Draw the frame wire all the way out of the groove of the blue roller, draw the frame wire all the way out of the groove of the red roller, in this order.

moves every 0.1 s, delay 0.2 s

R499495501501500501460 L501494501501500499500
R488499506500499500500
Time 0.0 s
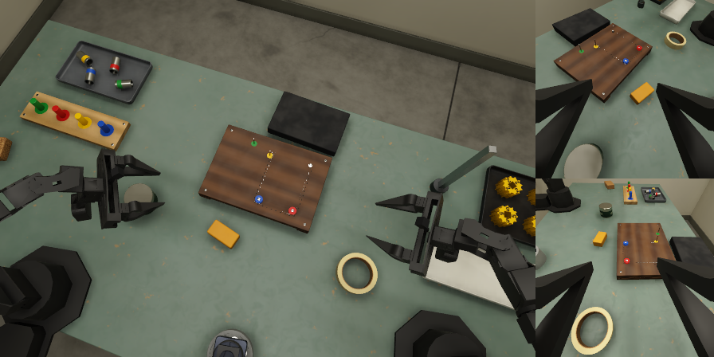C570 R553671292419546535533487593066 L446672309581557514525489404066

R470506513498497499500
R453513519497495498500
R444518522496495497500
R443524523496497497500
R444528523496500496500
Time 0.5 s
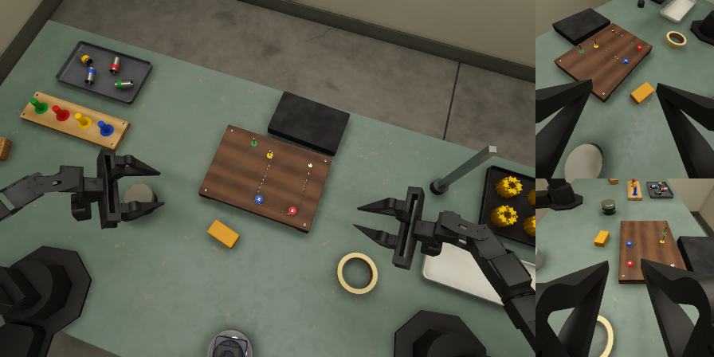C570 R541676296418550529528490596026 L446673309581557514525489404066

R445531523496502496500
R446533523495503495500
R448535523496504495500
R451538523496505495500
R455537521497505496500
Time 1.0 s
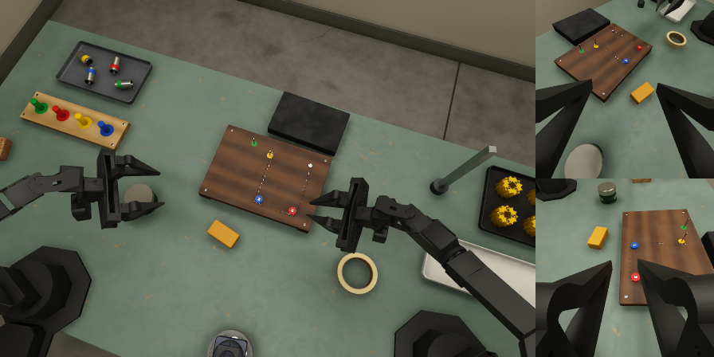C570 R520692303423559525528497596026 L446673309581557514525489404066

R460532519497506497500
R470521516498505498500
R482509511
hold
hold
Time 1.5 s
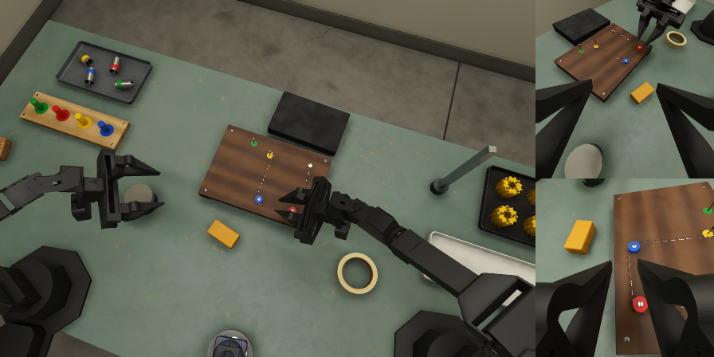C570 R506706309428565526534501594026 L446673309581557514525489404066

R496494505502500501492
R493500505504499501500
R490508506505498500500
R489513506505498499500
R489515505504499500500
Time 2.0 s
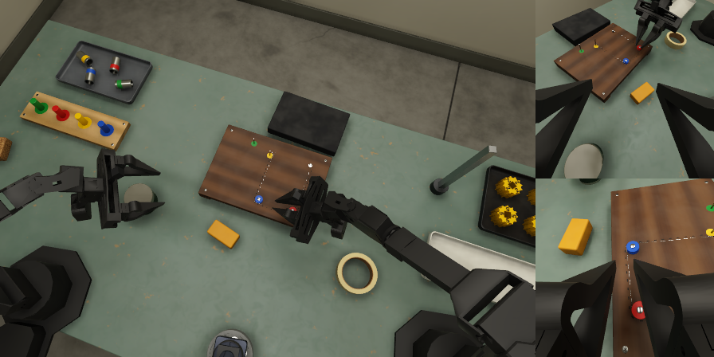C570 R505709310429565526533498594018 L446673309581557514525489404066

R491512505504499500500
R493509505
R494505505
R495502505
R496499505
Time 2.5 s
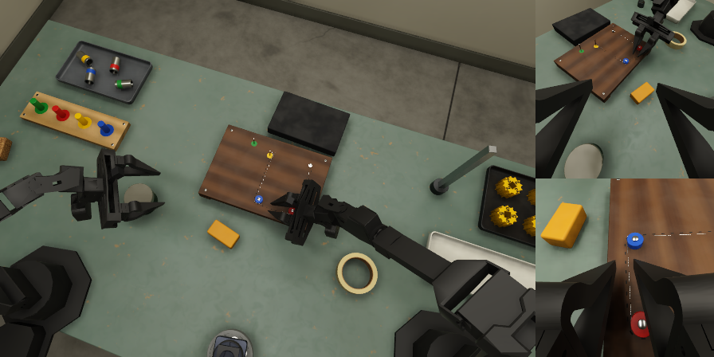C570 R503716310429566527531494595018 L446673309581557514525489404066

hold
hold
hold
R496493504502500501497
hold
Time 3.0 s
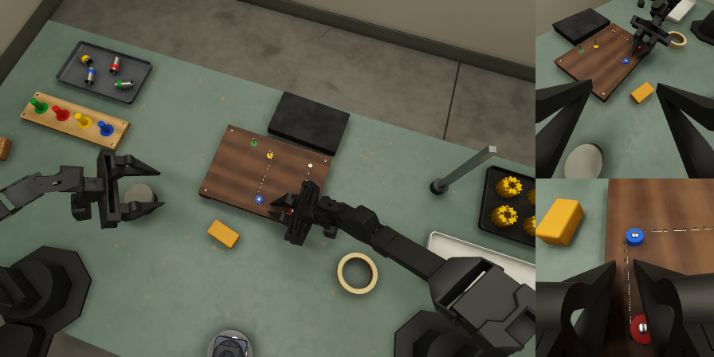C570 R503718310429566527531494595018 L446672309581557514525489404066

hold
R496493504501500501497
hold
R497493504501500502497
R497493504502500502500
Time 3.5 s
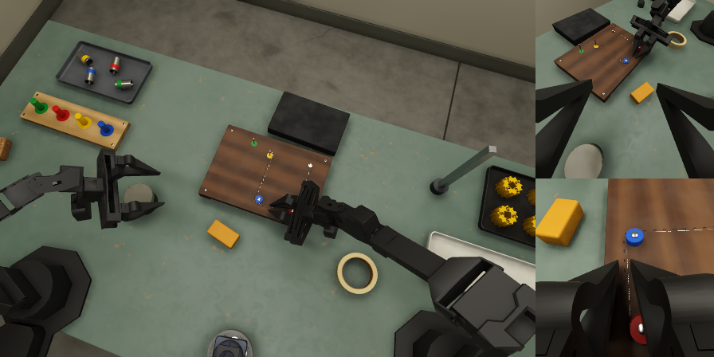C570 R503718310430566527531495595012 L446672309581557514525489404066

R497493504502500502497
R497494503
hold
hold
hold
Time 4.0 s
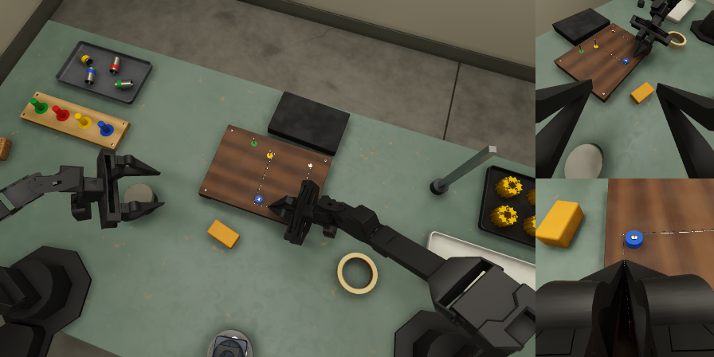C570 R503717311429565527531494595001 L446672309581557514525489404066

R497490496501499501500
R495485490501497501500
R495483485501490501500
R494479484502482502500
R496479486503477503500
R497479491503475504500
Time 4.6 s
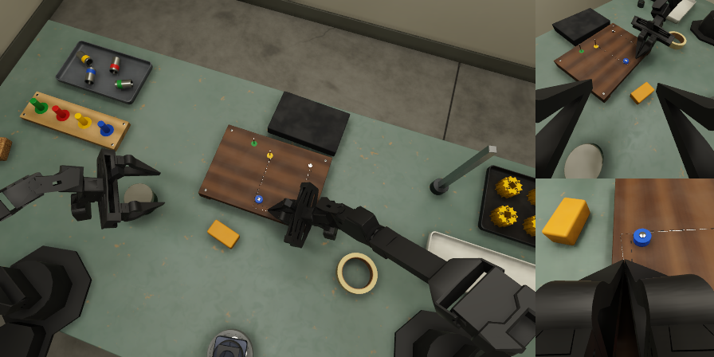C570 R502717306428566520523496597001 L446672309581557514525489404066

R497480494503474505500
R497485495502474504500
R497490495501474503500
R497492496501476503500
R497493498501482502500
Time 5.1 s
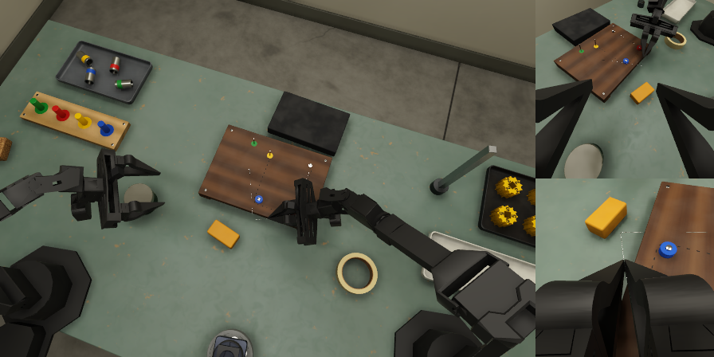C570 R502714302423564495489495599000 L446672309581557514525489404066

R496493499502490502500
R496493501
hold
hold
hold
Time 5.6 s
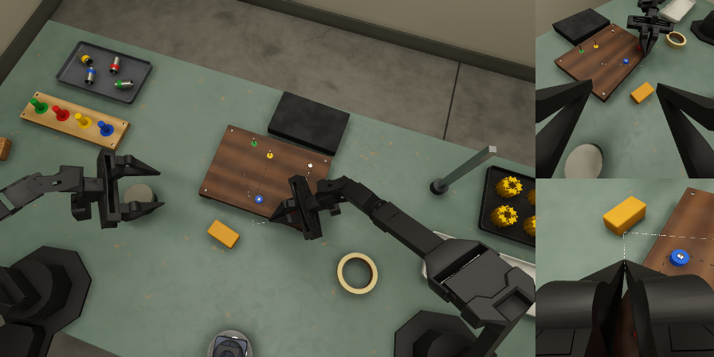C570 R503714301424563483475495597000 L446672309581557514525489404066

hold
R502490498501494502500
R507486494501489502500
R511480493501487502500
R511474496502489502500
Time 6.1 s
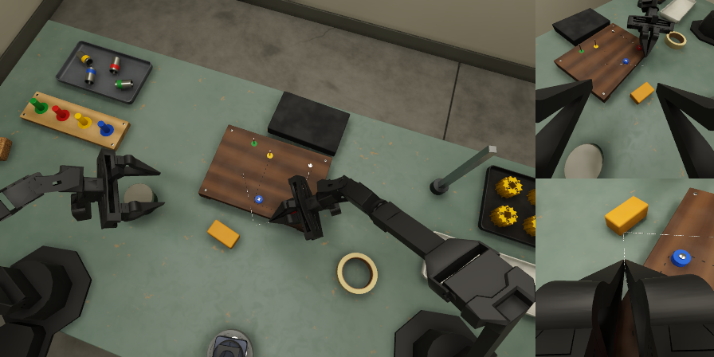C570 R504713300425563479470495595000 L446672309581557514525489404066

R506465502502497502500
R500455508503506503500
R492450516504514503500
R485453523505519503500
R475462531504522503500
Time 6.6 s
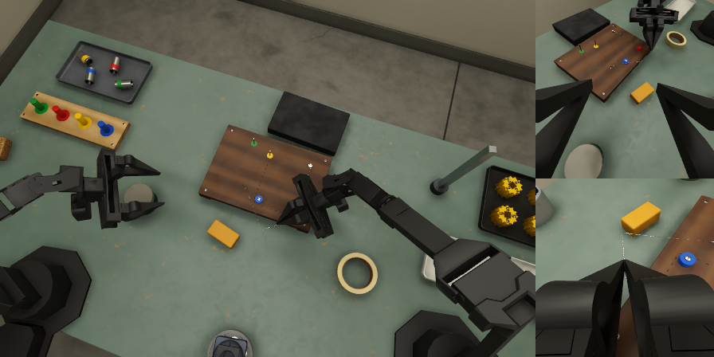C570 R507705300426563477468498595000 L446672309581557514525489404066

R466470538505522503500
R460477545505523503500
R459487550504524502500
R460500556503524500500
R462506561503524498500
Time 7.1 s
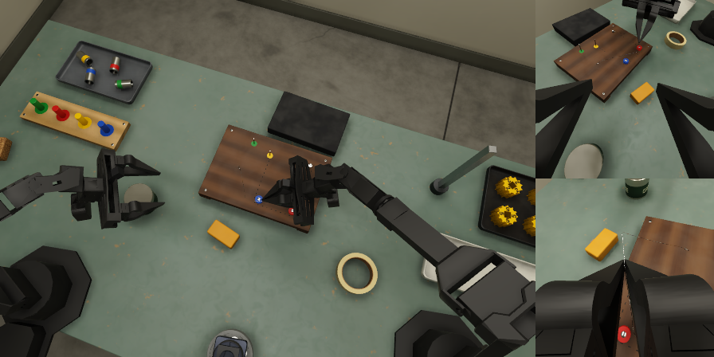C570 R495699314422563503500496600000 L446672309581557514525489404066

R468511564502524497500
R476515563502524496500
R485516555503524496500
R491514545503522496500
R494506530504515498500
